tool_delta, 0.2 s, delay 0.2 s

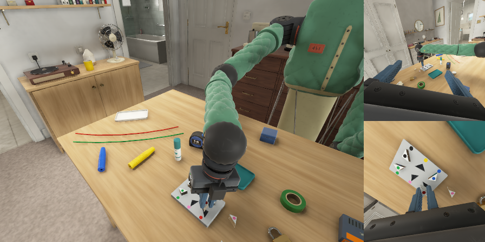R 52 445 275, -13 99 -1, 98 13 12, 13. L 543 179 410, -98 7 -16, -12 37 92, 110. Camera 498, -2 55 84, 100 3 0

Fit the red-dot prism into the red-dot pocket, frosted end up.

R496501513500500500487 L501500500500500500500
